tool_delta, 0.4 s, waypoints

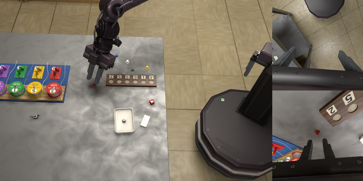R -139 915 668, -29 86 -41, 81 0 -58, 26. L 409 704 513, 0 100 0, 81 0 -58, 110. Camera 958, 2 83 56, 100 -3 0

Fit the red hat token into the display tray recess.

R511502521500500500500 L500500500500500500500
